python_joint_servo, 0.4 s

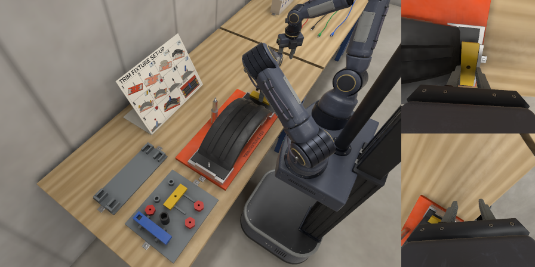R joints 8 11 -5 113 -23 54 -134, 379 -321 172, 0 0 -100, -72 -70 0, 50. L joints -24 60 28 96 -49 56 81, 370 -107 76, 0 0 -100, 0 -100 0, 35. Torso joints 580. Base. Camera 66 834 1046, 35 -48 -80, -81 -58 -1
right.servo_j([0.140, 0.200, -0.088, 1.965, -0.401, 0.937, -2.332])
right.gripper.move(0.050)
left.servo_j([-0.423, 1.039, 0.489, 1.672, -0.856, 0.975, 1.405])
left.gripper.move(0.035)
torso.move(0.580)
base.move(0.000, 0.000, 0.000)

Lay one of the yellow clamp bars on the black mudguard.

left.servo_j([-0.426, 1.069, 0.466, 1.672, -0.875, 0.943, 1.415])
left.gripper.move(0.001)
